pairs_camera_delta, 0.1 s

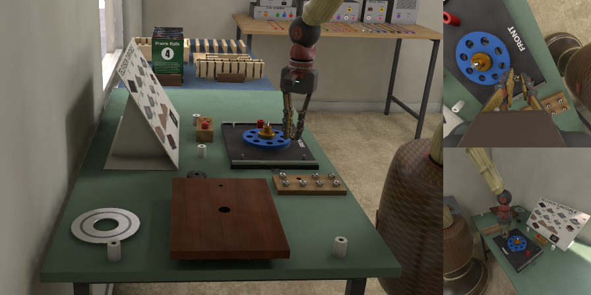R 199 -44 1430, -5 92 38, 91 20 -37, 17. Base. Camera 577, 4 -92 -38

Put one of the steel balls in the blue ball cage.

position x=-3 y=-27 z=+50 rotation rx=-0.1 ry=+9.4 rz=+3.5 grip=-7 | base forward=+0 left=+0 turn_left=+0.0
